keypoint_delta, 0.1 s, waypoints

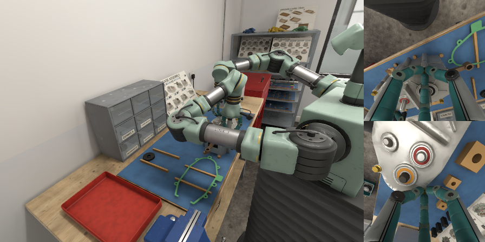R 183 434 879, 0 100 0, -82 0 57, 6, tips 0 -10 147, 11 6 146, -9 5 146. L 198 433 675, 0 100 0, -42 0 -91, 5, tips 0 10 146, 9 -5 146, -10 -5 146. Base. Camera 567, -3 47 88, 100 6 0

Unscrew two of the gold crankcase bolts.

R499500501496500503505500494t500505498i496498498m506498497 L500501500503501505496501496t500497498i496503498m504503498 B500500500
